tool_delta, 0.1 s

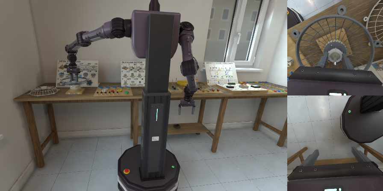R 385 542 1179, 0 100 0, -99 0 -15, 110. L -629 327 1353, 0 100 0, -94 0 33, 45. Base. Camera 1184, 1 31 95, 100 -3 0

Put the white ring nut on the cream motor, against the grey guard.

R500500500500500500500 L500500500500500555491 B500500500
